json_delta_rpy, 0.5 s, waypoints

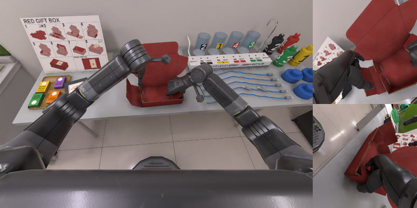R 483 -104 882, 32 -9 -94, -7 99 -12, 43, tips 14 5 124, 14 82 125, 6 44 72, -10 40 65, -21 40 58. L 477 80 1022, -1 10 -99, -99 -14 -1, 55, tips 15 1 124, 15 -95 126, 6 -43 74, -10 -40 66, -21 -40 59. Base. Head 0 58. Camera 59 -1 1456, 53 0 -85, 0 -100 0

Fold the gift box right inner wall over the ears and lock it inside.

{"right": {"position": {"x": -2.0, "y": -0.4, "z": -9.4}, "rotation": {"roll": -1.0, "pitch": 0.6, "yaw": -0.1}, "grip": 0.42, "thumb": {"thumb_x": 1.1, "thumb_y": 3.7, "thumb_z": 0.6}, "index": {"index_x": 1.1, "index_y": 1.9, "index_z": 0.4}, "middle": {"middle_x": 0.0, "middle_y": -0.1, "middle_z": 0.7}, "little": {"little_x": 0.4, "little_y": 0.0, "little_z": 0.2}}, "left": {"position": {"x": -0.5, "y": 1.4, "z": -52.3}, "rotation": {"roll": -6.7, "pitch": -0.8, "yaw": 0.0}, "grip": 0.57, "thumb": {"thumb_x": 0.1, "thumb_y": -0.6, "thumb_z": 0.8}, "index": {"index_x": -0.7, "index_y": -0.8, "index_z": 0.0}, "middle": {"middle_x": 0.0, "middle_y": -0.2, "middle_z": -0.4}, "ring": {"ring_x": -0.1, "ring_y": 0.1, "ring_z": 0.0}, "little": {"little_x": -0.7, "little_y": 0.0, "little_z": -0.5}}, "base": {"forward": 0.1, "left": 0.0, "turn_left": 0.0}}
